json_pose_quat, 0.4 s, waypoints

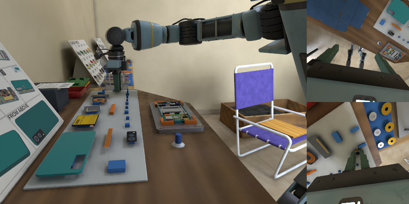R 503 -609 16, 0 0 -100, -46 -89 0, 15. L 500 73 284, 0 0 -100, 0 -100 0, 110. Base. Camera 669 261 226, -33 -90 -30, -94 35 -1
{"right": {"position": [0.503, -0.609, 0.016], "rotation": [0.001, -0.972, 0.236, 0.000], "gripper": 0.015}, "left": {"position": [0.500, 0.073, 0.284], "rotation": [0.000, 1.000, 0.000, 0.000], "gripper": 0.110}, "base": [0.000, 0.000, 0.000]}

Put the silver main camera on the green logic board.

{"right": {"position": [0.500, -0.598, 0.043], "gripper": 0.013}}
